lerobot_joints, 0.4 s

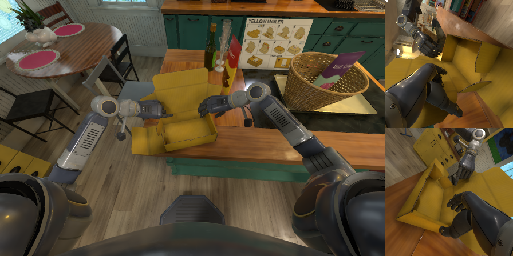R joints 49 54 -75 90 88 -65 -69, 504 -83 113, 29 18 -94, -5 98 18, 56, tips 15 11 125, 21 82 125, 5 83 125, -13 83 122, -27 85 109. L joints 65 45 -76 103 73 -65 -79, 501 154 118, 55 -5 -83, 2 100 -5, 72, tips 15 12 123, 15 -105 124, 6 -44 74, -10 -40 66, -21 -39 60. Torso joints 638. Base. Head 0 57. Camera 103 0 626, 54 0 -84, 0 -100 0
{"right_j1.pos": 48.7, "right_j2.pos": 54.5, "right_j3.pos": -75.4, "right_j4.pos": 89.9, "right_j5.pos": 88.1, "right_j6.pos": -64.8, "right_j7.pos": -69.0, "right_grip.pos": 58, "right_thumb_x.pos": 15.1, "right_thumb_y.pos": 11.4, "right_thumb_z.pos": 124.6, "right_index_x.pos": 21.2, "right_index_y.pos": 82.3, "right_index_z.pos": 125.3, "right_middle_x.pos": 4.5, "right_middle_y.pos": 82.8, "right_middle_z.pos": 124.8, "right_ring_x.pos": -12.8, "right_ring_y.pos": 82.9, "right_ring_z.pos": 122.0, "right_little_x.pos": -27.2, "right_little_y.pos": 84.8, "right_little_z.pos": 108.9, "left_j1.pos": 64.9, "left_j2.pos": 45.2, "left_j3.pos": -75.9, "left_j4.pos": 102.8, "left_j5.pos": 73.4, "left_j6.pos": -65.3, "left_j7.pos": -79.3, "left_grip.pos": 75, "left_thumb_x.pos": 15.3, "left_thumb_y.pos": 12.0, "left_thumb_z.pos": 123.1, "left_index_x.pos": 15.0, "left_index_y.pos": -105.4, "left_index_z.pos": 123.8, "left_middle_x.pos": 5.9, "left_middle_y.pos": -43.6, "left_middle_z.pos": 74.2, "left_ring_x.pos": -9.8, "left_ring_y.pos": -40.3, "left_ring_z.pos": 66.1, "left_little_x.pos": -21.3, "left_little_y.pos": -39.4, "left_little_z.pos": 59.8, "t1.pos": 638.2, "forward.pos": 0.0, "left.pos": 0.0, "turn_left.pos": 0.0, "pan.pos": -0.2, "tilt.pos": 57.1}

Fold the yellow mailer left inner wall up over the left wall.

{"right_j1.pos": 46.8, "right_j2.pos": 55.8, "right_j3.pos": -79.9, "right_j4.pos": 97.2, "right_j5.pos": 73.4, "right_j6.pos": -60.6, "right_j7.pos": -37.8, "right_grip.pos": 58, "right_thumb_x.pos": 15.2, "right_thumb_y.pos": 10.8, "right_thumb_z.pos": 124.0, "right_index_x.pos": 21.2, "right_index_y.pos": 82.6, "right_index_z.pos": 125.0, "right_middle_x.pos": 4.5, "right_middle_y.pos": 82.6, "right_middle_z.pos": 124.8, "right_ring_x.pos": -12.8, "right_ring_y.pos": 83.4, "right_ring_z.pos": 121.9, "right_little_x.pos": -27.2, "right_little_y.pos": 85.5, "right_little_z.pos": 109.2, "left_j1.pos": 64.9, "left_j2.pos": 45.2, "left_j3.pos": -76.0, "left_j4.pos": 102.7, "left_j5.pos": 73.4, "left_j6.pos": -65.3, "left_j7.pos": -79.3, "left_grip.pos": 75, "left_thumb_x.pos": 15.1, "left_thumb_y.pos": 12.0, "left_thumb_z.pos": 123.1, "left_index_x.pos": 15.0, "left_index_y.pos": -105.3, "left_index_z.pos": 123.6, "left_middle_x.pos": 5.9, "left_middle_y.pos": -43.6, "left_middle_z.pos": 74.1, "left_ring_x.pos": -9.9, "left_ring_y.pos": -39.9, "left_ring_z.pos": 66.2, "left_little_x.pos": -21.1, "left_little_y.pos": -39.4, "left_little_z.pos": 59.8, "t1.pos": 638.1, "forward.pos": 0.0, "left.pos": -0.1, "turn_left.pos": 0.0, "pan.pos": -0.2, "tilt.pos": 57.0}
